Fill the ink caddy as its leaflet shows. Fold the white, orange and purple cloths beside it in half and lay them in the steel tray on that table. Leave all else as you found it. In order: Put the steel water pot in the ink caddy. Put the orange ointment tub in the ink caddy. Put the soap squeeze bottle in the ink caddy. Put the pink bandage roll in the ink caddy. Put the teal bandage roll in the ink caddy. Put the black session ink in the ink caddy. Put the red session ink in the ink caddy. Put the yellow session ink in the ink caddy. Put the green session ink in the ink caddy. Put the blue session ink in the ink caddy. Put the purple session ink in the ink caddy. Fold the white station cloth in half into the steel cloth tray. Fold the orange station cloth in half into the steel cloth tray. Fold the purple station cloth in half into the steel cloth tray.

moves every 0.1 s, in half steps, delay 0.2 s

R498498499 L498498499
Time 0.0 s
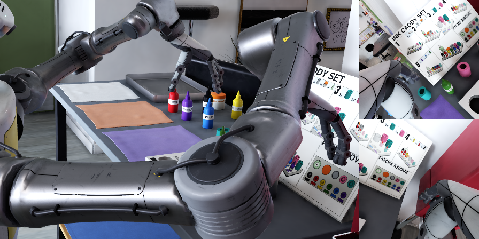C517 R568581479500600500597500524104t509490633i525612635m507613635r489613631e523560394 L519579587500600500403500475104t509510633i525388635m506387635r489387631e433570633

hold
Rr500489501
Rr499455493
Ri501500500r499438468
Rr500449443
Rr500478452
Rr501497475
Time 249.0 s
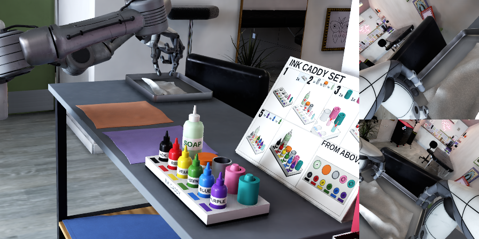C517 R493588723506600503588493547067t512509634i526592635m507593635r489543571e481537622 L492613777509600501402509483029t515472634i526426635m507427636r489456571e414589708

hold
hold
hold
hold
hold
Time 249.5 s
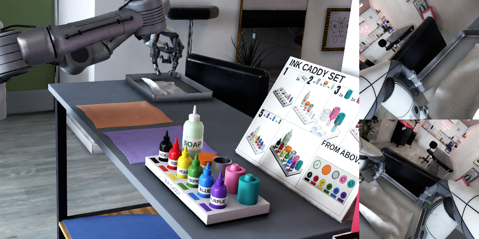C517 R493588723506600503588493547067t512509634i526592635m507593635r489543571e481537622 L491613777509600501402509483029t515472634i526426635m507427636r489456571e414589708

hold
L500502500502500501500
L503506500502498504500e495498514
L504508501502498504500e492500517
L503508502502498504500e492500517
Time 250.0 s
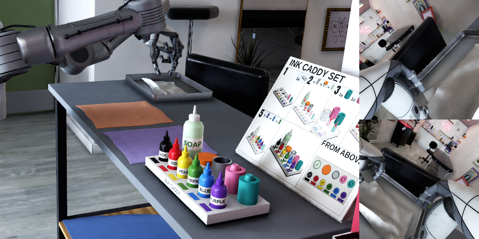C517 R493588723506600503588493547067t512509634i526592635m507593635r489543571e481537622 L492613777508600502402508483029t515472634i526426635m507427636r489456571e413589709

L504508501502498504500e494498515
L504508501502496504500e494498515
L503508502502496504500e495494514
L503508502502498504500e495492516
L503510500
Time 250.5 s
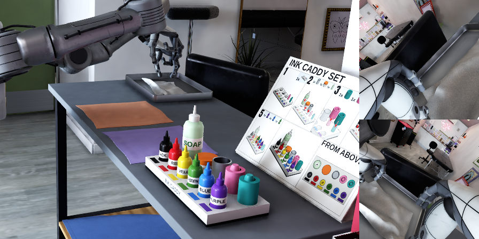C517 R493588723506600504588493547067t512509634i526592635m507593635r489543571e481537622 L493616778503600503402504480029t515472634i526426635m507427636r489456571e412590711

L501512498502498501500
L500512500
L498508499
L497504498
hold
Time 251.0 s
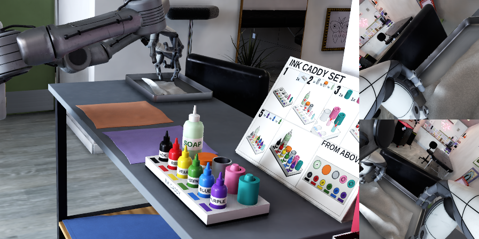C517 R493588723506600504588493547067t512509634i526592635m507593635r489543571e481537622 L494619778501600505402502479029t515472634i526426635m507427636r489456571e411590712

hold
L497500498
L498502499
L498502499
L497502498
hold
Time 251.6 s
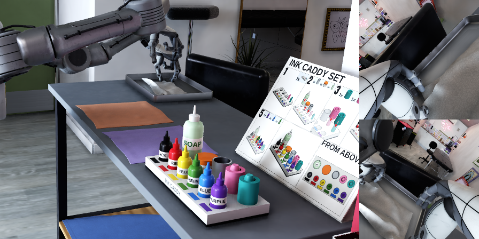C517 R493588723506600504588493547067t512509634i526592635m507593635r489543571e481537622 L494620778501600505402502479029t515472634i526427635m507427636r489456571e411591712

Li499501500
hold
Lt500500501
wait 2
Lt500501500
L498504499
L498504499501500498500i501499500
hold
L497504498500500497500
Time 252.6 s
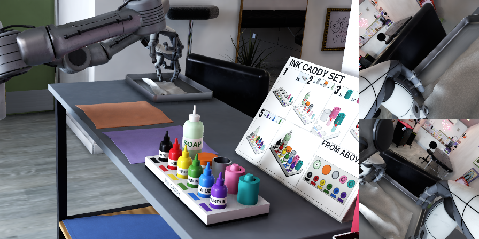C517 R493588723506600504588493547067t512509634i526592635m507593635r489543571e481537622 L494620778501600505402502479028t515472634i525427635m507427636r489456571e411591712

hold
hold
hold
L500504500t501497500i500504500m500504500
L501504498t501493500i500507500m500508500
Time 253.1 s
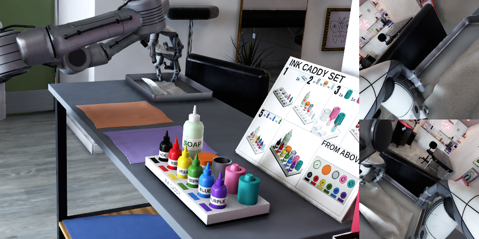C517 R493588723506600504588493547067t512509634i526592635m507593635r489543571e481537622 L494620778502600505402503479029t515472634i526426635m507427636r489456571e411591712

L503504500t502490500i500510500m500506500
L504504498t501495500i500505500m500506500
L504504501t501495500i499505500m500505500
L503504500t500494498i499504499m500504498
L503504500t502477492i498512496m499510495r500500498
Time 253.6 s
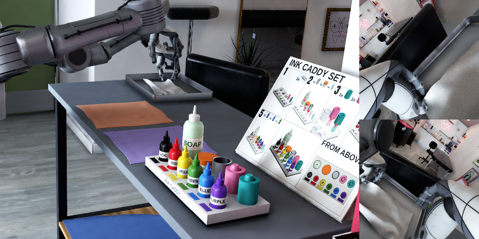C517 R493588723506600504588493547067t512509634i526592635m507593635r489543571e481537622 L495620778502600505402503479013t516465634i526436636m507436636r489456571e411590712

L503504500t504466485i497517493m499515492r500500497
L503500500t503473487r500500497
L503500500t502478490i497513495m499506498r500500497
Lt501484493i498511496m499502500r500500497
Lt500491496i498509497m500499501r500500497
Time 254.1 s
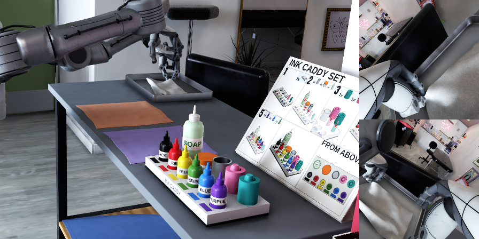C517 R493588723506600504588493547067t512509634i526592635m507593635r489543571e481537622 L496620779503600505402504479000t518453631i525440635m507448630r489456568e411589713

Lt500495498i499507498m501497502r500499497
Lt499498500i499506499m501496503r500499497
Lt499500500i499504499m500496502r500499497
Lt499501500i499503499r500499498
Lt499501501m500498501r500499500
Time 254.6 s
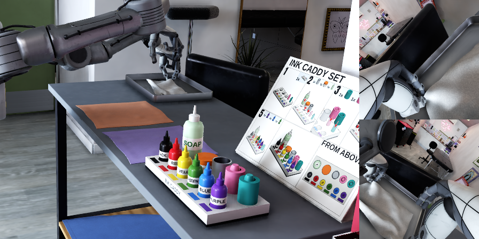C517 R493588723506600504588493547067t512509634i526592635m507593635r489543571e481537622 L497620779503600505402504479000t518454632i526441635m507445633r489455563e411588713

L497502498r500500502
Lr500501503
hold
L497500498t500501500r500501502
L497496498i500501500
L497494498t499502500r500500502
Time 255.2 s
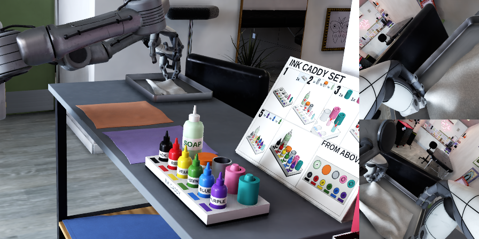C517 R493588723506600504588493547067t512509634i526592635m507593635r489543571e481537622 L497620779503600505402504479000t518456633i525442635m507443635r489455565e411588713

L497490498m500499500r500500502
Lr500500502
Lr500501502
hold
Lr500500501
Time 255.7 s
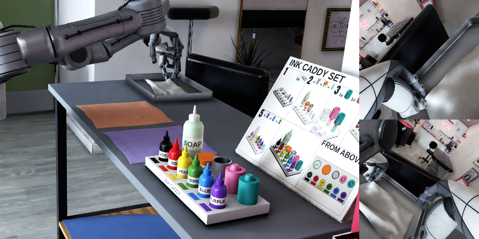C517 R493588723506600504588493547067t512509634i526592635m507593635r489543571e481537622 L497619779503600505402504479000t517458634i525443635m507442635r489456568e412588713

Lr500500501
Lt500502501i500498501m500498501
Lt499508501i501492501m500492501r500500501
Lt498514501i501485501m500486501r500500502
Lt498514500i500485500m500486500
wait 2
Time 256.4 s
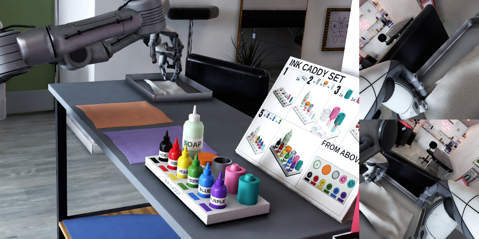C517 R493588723506600504588493547067t512509634i526592635m507593635r489543571e481537622 L497619779503600505402504479021t515468635i526431636m507431636r489456571e412588713

Lt500501500
hold
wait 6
L497488498
L497478498
L497466498
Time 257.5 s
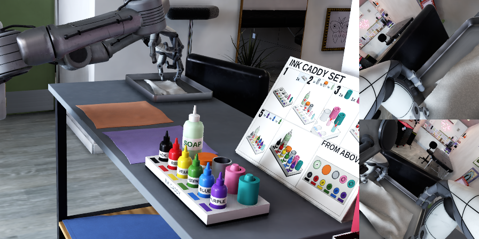C517 R493588723506600504588493547067t512509634i526592635m507593635r489543571e481537622 L497619779503600505402504479034t514474634i525425636m507425635r489456571e412588713

L494460495
L489458492498496499500
L485458486498492499500
L482460484497490498500
L479462484497490498500
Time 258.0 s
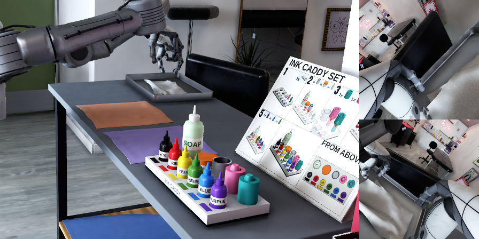C517 R493588723506600503588493547067t512509634i526592635m507593635r489543571e481537622 L495609777503600504403504476034t514474634i525425636m507425635r489456571e413586712

L479466484497490498500e497512500
L482470487497492500500e491512508
L487478490497494500500e491508516
L492486494498496499500e494504511
L494492495e498500506
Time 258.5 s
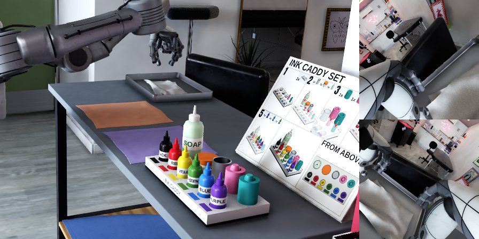C517 R493588723506600504588493547067t512509634i526592635m507593635r489543571e481537622 L491602774505600502405505469034t514474634i525425636m507425635r489456571e412590710

Le500496503
hold
hold
L500506500500500503500t500502500i500497500m500497500
L500514500500500507500t499506500i500494500m500494500
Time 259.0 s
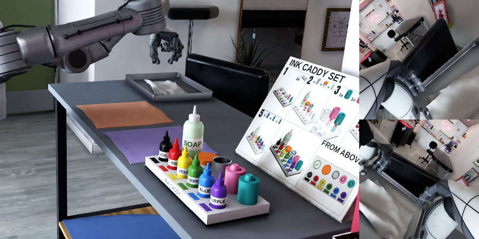C517 R493588723506600504588493547067t512509634i526592635m507593635r489543571e481537622 L491601774505600502406506467034t514474634i525425636m507425635r489456571e412591711

L500520500503502510500t499509500i500491500m500491500
L499522502503504510500t498510500i500490500m500490500
L500522503502502511500t498510500i500489500m500489500
L500522503502502511500t499508500
L500524503504502511500
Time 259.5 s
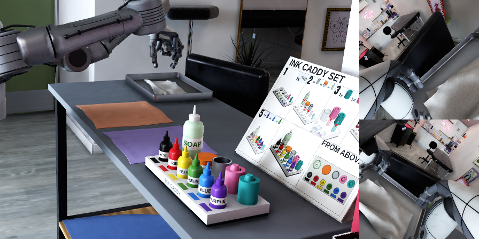C517 R493588723506600504588493547067t512509634i526592635m507593635r489543571e481537622 L491605774498600503405499469055t513485634i525413636m507413635r489456571e412590712

L499524502503502510500
L500526500501502508500
L500528500502502507500
L498532499
L498530499
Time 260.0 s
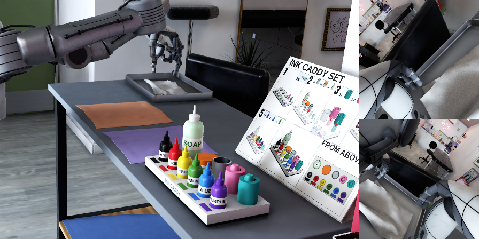C517 R493588723506600504588493547067t512509634i526592635m507593635r489543571e481537622 L491613775488599505405490470067t512491634i525408636m507408635r489456571e412587713

L497524498500500500500
L497514498
L497506498
hold
hold
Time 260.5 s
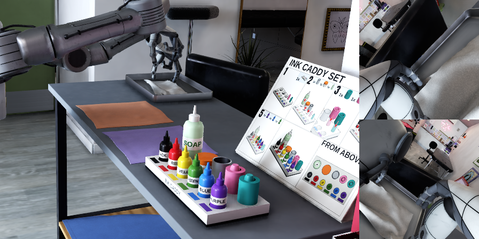C517 R493588723506600504588493547067t512509634i526592635m507593635r489543571e481537622 L491619775487599505405490471067t512491634i525408636m507408635r489456571e411590713

L496502502
L494502505i500499499
L492502507
L492502507
L491500506
L491500506
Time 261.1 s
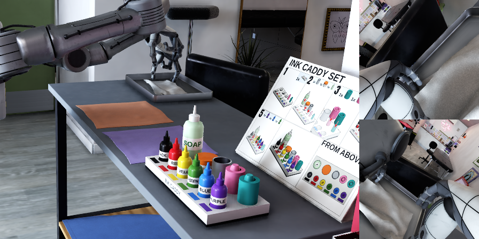C517 R493588723506600504588493547067t512509634i526592635m507593635r489543571e481537622 L491619777488599505405490471068t512491634i526407635m507408635r489456571e411590714

L491500508
L491500508
L491500508i500500501
L491500506
L491500506i500501501
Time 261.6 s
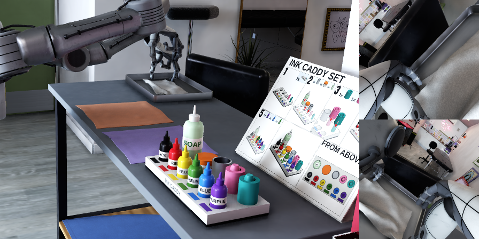C517 R493588723506600504588493547067t512509634i526592635m507593635r489543571e481537622 L489619778488599505405490471068t512491634i526407635m507408635r489456571e410590715

L492502507
L492502507
L491502506i500501500
hold
hold
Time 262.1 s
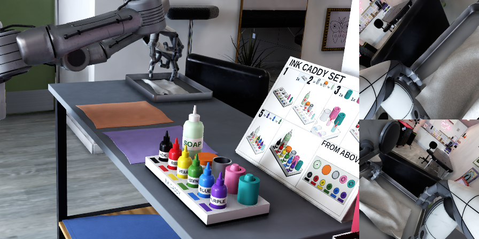C517 R493588723506600504588493547067t512509634i526592635m507593635r489543571e481537622 L488619780488599505405490471068t512491634i526407636m507408635r489456571e410590716

hold
L497494500
L496484499
L494470498500500500500
L492458494500500497500
L487454488499498494500
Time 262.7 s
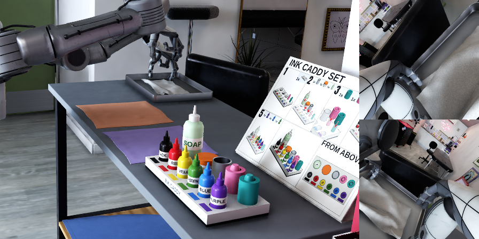C517 R493588723506600503588493547067t512509634i526592635m507593635r489543571e481537622 L488618781488599505405490471067t512491634i526408636m507408635r489456571e410590716

L482458481499496492500i500499500
L478462479497494490500
L477462480497494490500
L477464480497496488500
L476466482498496489500e495522494
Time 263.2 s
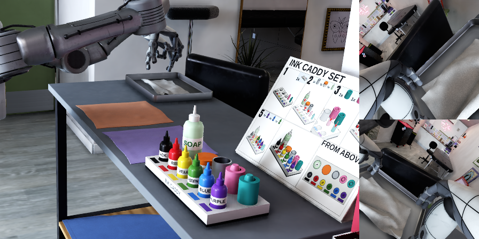C517 R493588723506600503588493547067t512509634i526592635m507593635r489543571e481537622 L485608778494600504405495468068t512491634i526407636m507408635r489456571e410592714

L478466483497496490500e492518504
L482472484498496493500e493512502
L487478488496498495500
L492486491498500496500
L495492494
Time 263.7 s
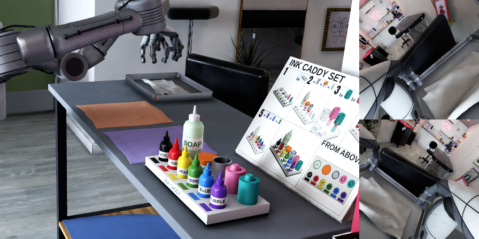C517 R493588723506600503588493547067t512509634i526592635m507593635r489543571e481537622 L480600774503600503407504464068t512491634i526407636m507408635r489456571e409598711

hold
L498498499
hold
hold
hold
R504502501t501504500i500496500m500497500 L500502500
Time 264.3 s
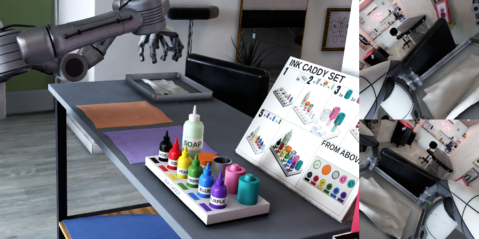C517 R493588723506600503588493547067t512509634i526592635m507593635r489543571e481537622 L479598772505600502407505464068t512491634i526407636m507408635r489456571e409599711

R512508504501500498500t501507500i500493500m500493500 L503506502500498503500
R518516509502500497500t502510500i500490500m500490500 L505510506501498506500
R523520510504498495500t502510500i500494500m500489500 L508514509502500507500
R526522512502498494500t501503500i500495500m500495500 L508514509501502506500
R526522512502500494500t500503500i500496500m500497500 L510514507501500506500
R526522512504500495500t500501500i500499500 L508514509501500506500
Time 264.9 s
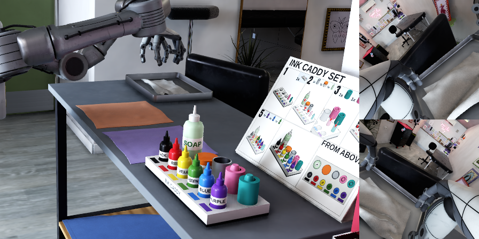C517 R497591725508600505587491548047t513519634i526583635m507582635r489543571e481539623 L481600774502600502407502464068t512491634i526407636m507408635r489456571e409598712

R524522511504498495500t500508499i499497500m500495499r500501498 L508516509502500507500
R526522512504498495500t500501500i500499500m500499500r500500501 L510514507
R526522512504500495500t500505499i500496499m500497499r499500500 L511514506502500504500
R526524512504500495500t500498500i501500500m500502500r500500501 L510514507501500506500
R526522512504498495500i500501500 L508516509502500507500
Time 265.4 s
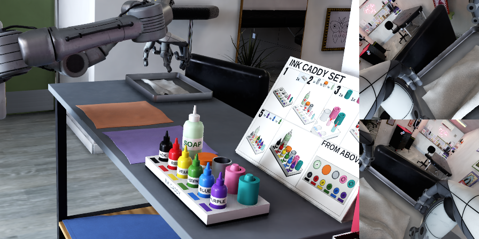C517 R504597729512599507586487549036t514525634i525578635m507577635r489544570e481544625 L483605776496600503407497464068t512491634i526407636m507408635r489456571e409595714

R526522512504498495500m500502501 L508514509501500506500
R526522512504500495500 L510516507501500506500
R524522511502500494500 L508516506502500504500
R527522510502500494500 L505516506502500504500
R524522511504498495500 L504516505
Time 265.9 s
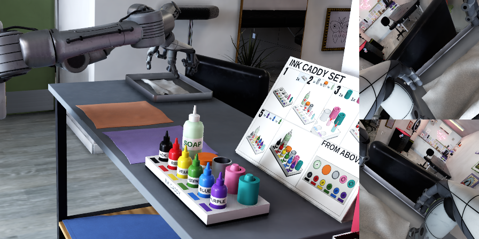C517 R512605733516598509586482549039t514523634i525579635m507579635r489544571e480549628 L486610779489599503407491464068t512491634i526407636m507408635r489456571e409590716

R523524510504498495500 L502518501502500501500
R520528507 L500522500
R514532505502500497500 L500520500
R506534505 L498518499500500500500
R502530501 L498516499
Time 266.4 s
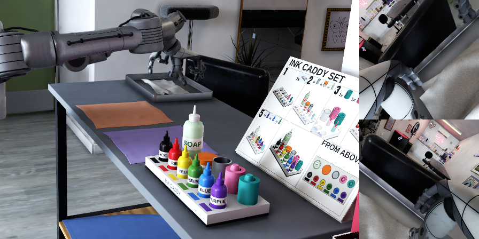C517 R518611735519598511584479549039t514523634i525579635m507579635r489544571e480554630 L488615780487599504407490464068t512491634i526407636m507408635r489456571e409590717

R500524497 L497512498
R500514497 L497508498
R498506499
hold
hold
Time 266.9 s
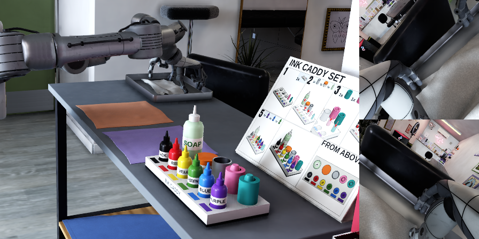C517 R520618736519597511584477549039t514523634i525579635m507579635r489544571e479558631 L488619781487599505407490464068t512491634i526407636m507408635r489456571e409592717

R500500497t500499501 Li500501500
R500502493
R502502491
R503502490
R503502490t499497500
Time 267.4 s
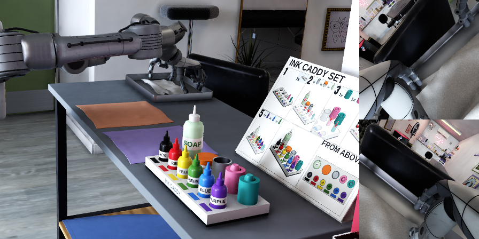C517 R520618736519597512584477549038t514525634i525579635m507579635r489544571e479558631 L488619781488599505407490464068t512491634i526407636m507408635r489456571e409592717

R504502488
R504502488t499496500
R503502490 Li500501500
R502502491
R503502490 Li500501499
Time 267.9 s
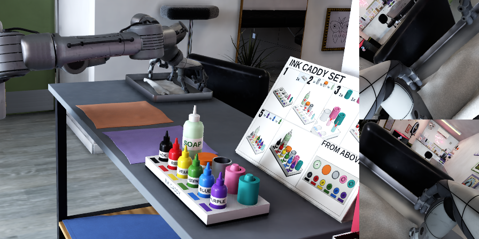C517 R521618733519597512584477549039t514524634i525579635m507579635r489544571e481557629 L488619781488599505407490464068t512491634i526407636m507408635r489456571e408592717

R504502488t499496501
R503502490
R500502493
Li500499501
hold
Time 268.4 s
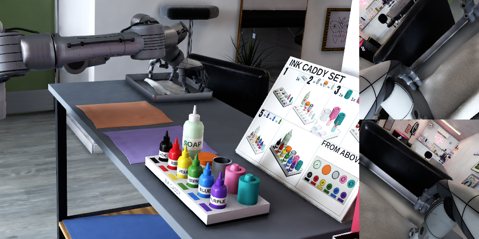C517 R522618732519597512584477549039t514523634i525579635m507579635r489544571e482557627 L488619780488599504407490464067t512491634i526408635m507408635r489456571e409592717

hold
R500494497t499495500i500502500m500502500 L498494499
R498484496t498491500i500505500m500505500 L500488500
R492468494500500500500t498487499i500508500m500508500 L502476501
R483456492499500502500i500510500m500510500 L500464500
R474454488498500503500i500509501m500509500 L495458496501500496500
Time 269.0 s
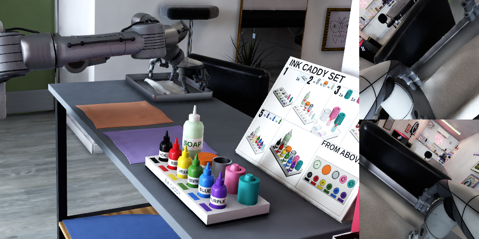C517 R522617731519597511584478549050t513516634i525582635m507583635r489544571e482556627 L488618781487599504407490464068t512491634i526408636m507408635r489456571e409591717

R466460485496500505500i500505500 L490462493499500494500
R463462482i500502500 L487466490498500493500
R463464482496500505500 L487466490499500492500
R463466482496500505500 L486466489499500492500
R463464482498500506500 L486464489499500492500
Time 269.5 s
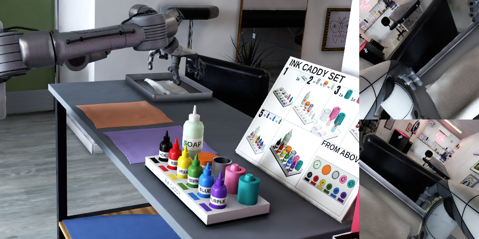C517 R514605727516598509585481549067t512509633i526592635m507593635r489544571e483548622 L487608780492600504407494464068t512491634i526407636m507408635r489456571e409590717

R463464482498500506500 L486466489499500492500
R462464484496500505500 L486466489499500492500
R464464485496500505500 L486466489498500493500
R465466483496500505500 L487466490498500493500
R466470485496500505500e500494497 L489468492498500493500
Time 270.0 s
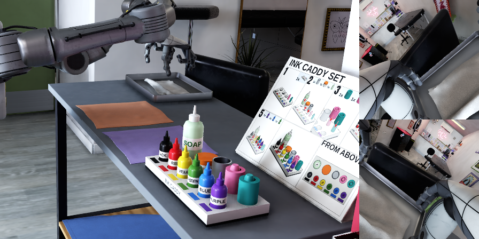C517 R504597723512599508586485550068t512509633i526592635m507593635r489544571e483542619 L484599777500600503407501464068t512491634i526407636m507408635r489456571e409593715

R472472487496500505500 L488474493499500494500
R480480490 L491480496
R486486495 L494488495500500497500
R492494497 L497492498
hold
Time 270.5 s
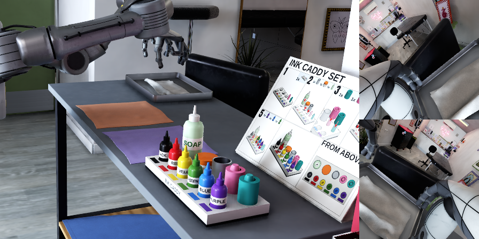C517 R498591721509599506586489550068t512509633i526592635m507593635r489544571e483539618 L482594776504600502407505464068t512491634i526407636m507408635r489456571e409593714

hold
R498498499
hold
hold
hold
R497498500
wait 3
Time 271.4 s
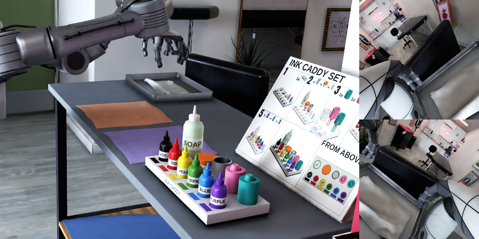C517 R498591720509599506586489550068t512509633i526592635m507593635r489544571e483539618 L482593776505600502407505464068t512491634i526407636m507408635r489456571e409593714

R496498489
R493498480
R487500468499500502500
R483502457
R481502443
R478502433499502502500
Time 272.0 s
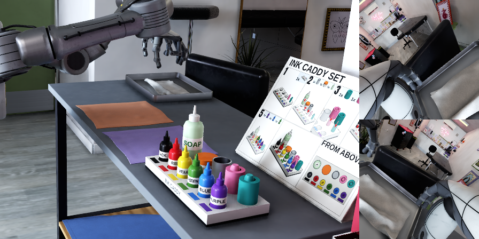C517 R497591717509599505586489550068t512509633i526592635m507593635r489544571e484538615 L482593776505600502407505464068t512491634i526407636m507408635r489456571e409593714

R473502422
R471504416498500503500
R469504411498500503500
R469502411498502503500
R469502411496502505500
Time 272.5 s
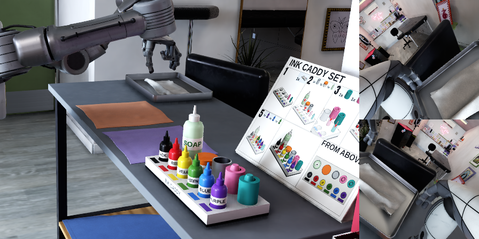C517 R490592697508600505586490550068t512509633i526592635m507593635r489544571e489536596 L482593776505600502407505464068t512491634i526407636m507408635r489456571e409593714

R469504411
R470506410
R470506410498502503500
R469504411
R468502413495500504500
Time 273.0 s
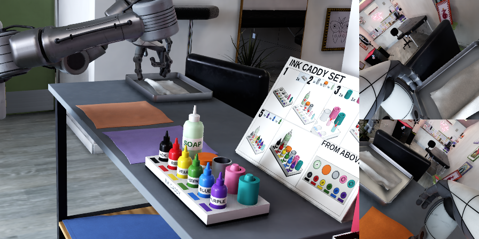C517 R484594676506600505587492549068t512509633i526592635m507593635r489544571e490534581 L482593776505600502407505464068t512491634i526407636m507408635r489456571e409593714

R470502417
R474504425
R477504435498502503500
R479502444
R482500454
